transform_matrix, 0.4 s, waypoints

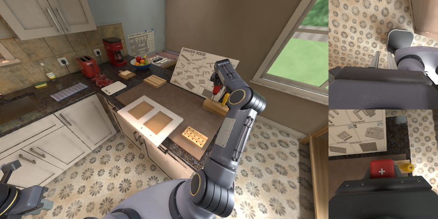R 578 -644 1141, 26 -45 -85, -87 -50 0, 42. L 203 330 1126, 0 0 -100, 1 -100 0, 22. Base. Head -19 45. Camera 49 -29 1597, 67 -23 -71, -33 -94 0
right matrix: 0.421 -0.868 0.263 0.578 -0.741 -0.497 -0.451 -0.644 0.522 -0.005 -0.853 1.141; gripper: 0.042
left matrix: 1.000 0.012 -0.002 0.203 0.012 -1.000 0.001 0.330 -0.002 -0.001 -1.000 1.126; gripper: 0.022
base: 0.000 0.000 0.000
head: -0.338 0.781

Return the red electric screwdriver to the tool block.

right matrix: 0.422 -0.868 0.261 0.578 -0.744 -0.496 -0.448 -0.644 0.518 -0.005 -0.855 1.099; gripper: 0.032
left matrix: 1.000 0.012 -0.001 0.203 0.012 -1.000 0.001 0.330 -0.001 -0.001 -1.000 1.126
base: 0.000 0.000 -0.001
head: -0.335 0.781
